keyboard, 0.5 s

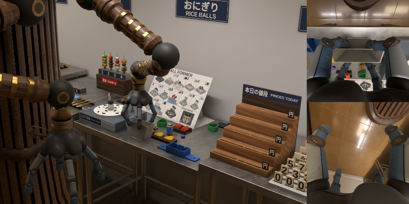R -261 643 1113, 0 100 0, 92 0 39, 195, tips 0 -110 179, 109 0 179, 0 109 179, -109 0 179. L -68 791 1968, 0 100 0, -100 0 -6, 75, tips 0 48 178, 47 1 178, -2 -47 178, -47 -2 178. Base. Camera 883, 0 33 95, 100 -1 0

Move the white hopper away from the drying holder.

L> d62 r52 s11 x15 index 0 -1 0 middle 2 -1 1 ring 0 2 0
